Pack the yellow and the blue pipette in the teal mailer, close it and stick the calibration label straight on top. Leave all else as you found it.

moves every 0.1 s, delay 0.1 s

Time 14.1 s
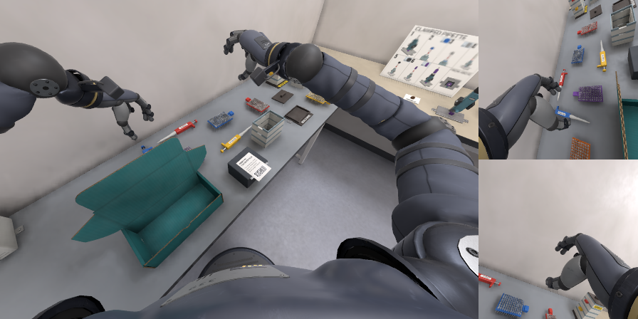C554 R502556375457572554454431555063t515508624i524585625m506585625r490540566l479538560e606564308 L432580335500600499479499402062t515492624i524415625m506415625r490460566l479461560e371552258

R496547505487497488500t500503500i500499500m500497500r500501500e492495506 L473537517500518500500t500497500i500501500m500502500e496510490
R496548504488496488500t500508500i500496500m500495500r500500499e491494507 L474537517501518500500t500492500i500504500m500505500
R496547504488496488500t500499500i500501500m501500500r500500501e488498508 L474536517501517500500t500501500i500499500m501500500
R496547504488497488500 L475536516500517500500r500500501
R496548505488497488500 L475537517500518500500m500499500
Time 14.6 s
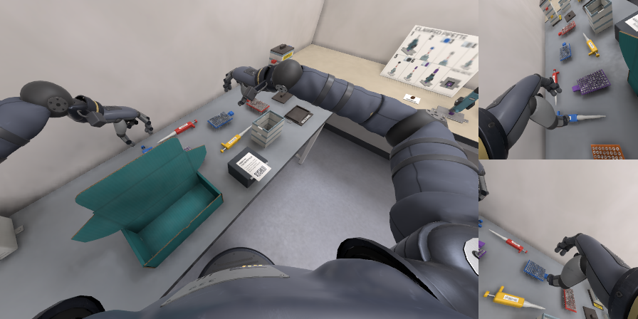C554 R501583377472591532437458565053t515514625i524581625m506582625r490540565l479539559e601563311 L418600345500600500448500414053t515486625i524419625m506418625r490460566l478461559e370559254

R496549505488496488500 L476537516501517500500
R496548505488496488500 L479539514501515500500
R496547504488497488500 L483540511501512501500
R497547503490498490500 L489541507500508501500
R498546502493498493500e480511505 L494538503500504501500
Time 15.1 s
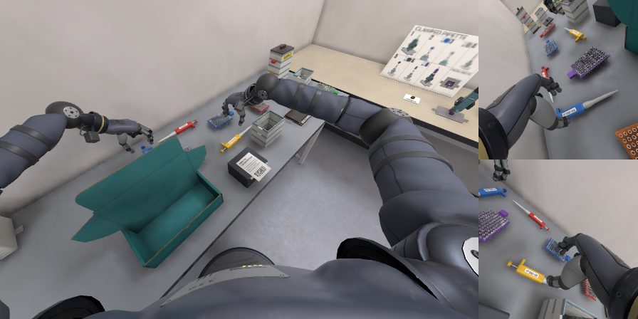C554 R499610378493599508426489567057t515511624i524583625m507583625r490540566l479539559e589566316 L406621353500600500426500433057t515489624i524417625m506417625r490460566l478461559e375568261

R499544502496499496500e486512502 L498524501
R500539501498500498500 L500507500501500500500
R500524499
hold
R500500500501500500500
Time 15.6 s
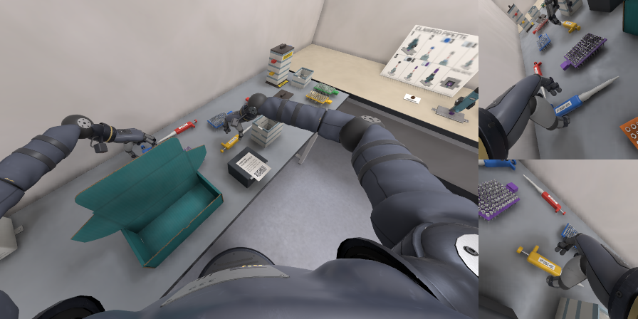C554 R499632379500600499425501566057t515511624i524583625m507583625r490540566l479539559e582573317 L405632354500600500424500435057t515489624i524417625m506417625r490460566l478461559e377573263

L500500500
R500501500t500504500i500496500m500496500 L500501500t500496500i500504500m500504500
R500508500t500505500i500495500m500495500 L501509500t500495500i500505500m500505500
R500516499i500495500m500495500 L501516500t500495500i500505500m500505500
R500519499t500504500i500495500m500495500 L500519500t500496500i500505500m500505500
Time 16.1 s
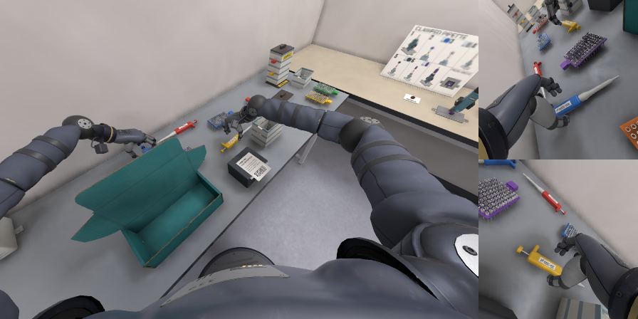C554 R499633379500600500425500566051t515514624i524580625m507580625r490540566l479539559e582574317 L405633354500600500424500435051t515486624i524420625m506420625r490460566l478461559e378574263

R500518500t500504500i500495500m500495500 L500518500500501500500t500496500i500505500m500505500e504505504
R500514500t500504500i500495500m500495500 L501514500t500496500i500505500m500505500
R500510499t500504500i500495500m500495500 L500509500t500496500i500505500m500505500
Rt500504500i500495500m500495500 L500505499t500496500i500505500m500505500
Rt500504500i500495500m500495500 Lt500496500i500505500m500505500
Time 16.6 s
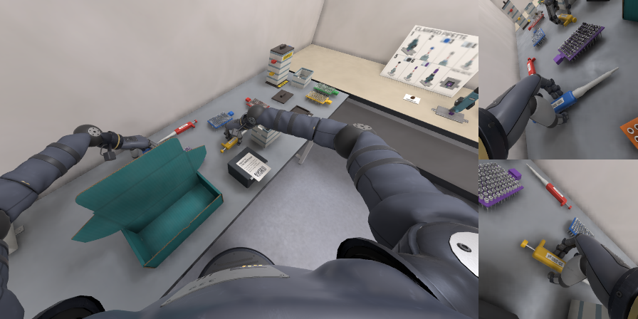C554 R499642378500600500425500566038t515519625i524572625m507572625r490540566l479539559e580578316 L405642354500600500423500436038t515480625i524428625m506428625r490460566l478461559e380577264

Rt500505500i500495500m500495500 L500501500t500495500i500505500m500505500
Rt500505500i500495500m500495500 Lt500495500i500505500m500505500
Rt500505500i500495500m500495500 Lt500494500i500505500m500505500
Rt500501500i500494500m500494500 Lt500494500i500506500m500505500
R500501501t500508498i499496499m499497498r500500499 Lt500495499i500502499m500502499
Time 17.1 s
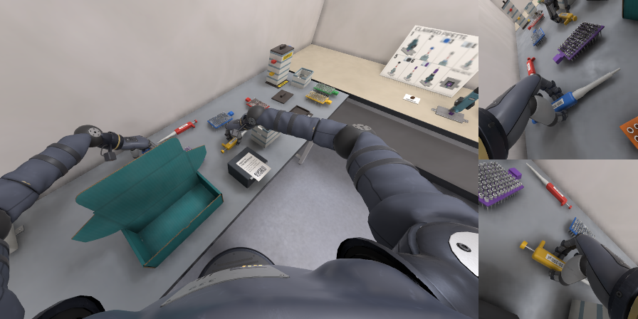C554 R499642378500600500425500566026t515525625i524565626m507565626r490540566l479539559e580578316 L405642354500600500423500436026t515476625i524435626m506435626r490460566l478461559e380577264

Rt501517496i499494498m499494497r500500497l500500498 Lt501486496i499505498m500505497r500499498l501500498
Rt502525493i498492497m499492496l501500497 Lt501478494i498508497m500508496r500500497
Rt502523493r500500497 Lt502477493i498510497m500510496r500500497l501500497
Rt502523493i499489496m500489496r500500497l501501498 Lt502477493i498511497m499511496r500500497
R500500500i499488496r500500497l500500498 Lr500500497l500500498
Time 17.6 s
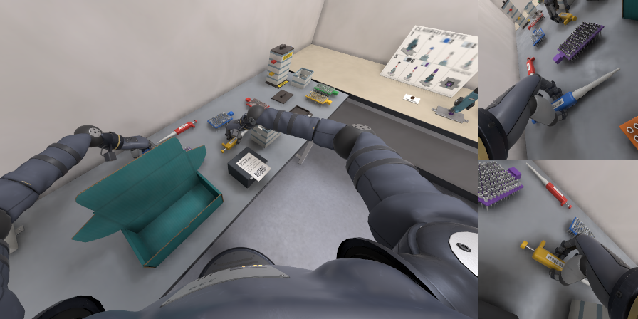C554 R499642379500600500425500566023t515526624i523564626m506564625r490540563l479539557e580578316 L405642354500600500423500436023t515474624i523436625m507436625r490460564l479460557e380577264

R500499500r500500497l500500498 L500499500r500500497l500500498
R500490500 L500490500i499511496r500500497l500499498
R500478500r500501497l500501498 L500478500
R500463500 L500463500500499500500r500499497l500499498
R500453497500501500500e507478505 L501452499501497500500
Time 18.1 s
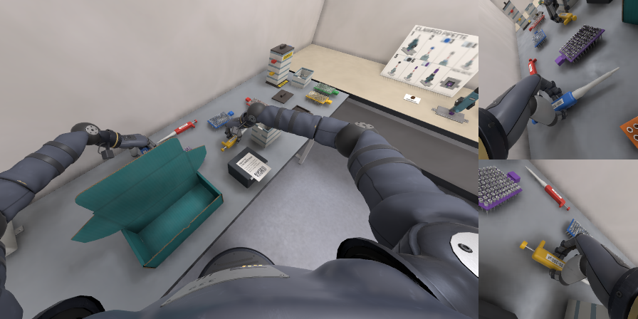C554 R499638378500600500425500566023t515526624i524564625m507564625r490540559l479540554e581576316 L405638354500600500423500436023t515474624i524437625m506436625r490460560l479460554e379575263

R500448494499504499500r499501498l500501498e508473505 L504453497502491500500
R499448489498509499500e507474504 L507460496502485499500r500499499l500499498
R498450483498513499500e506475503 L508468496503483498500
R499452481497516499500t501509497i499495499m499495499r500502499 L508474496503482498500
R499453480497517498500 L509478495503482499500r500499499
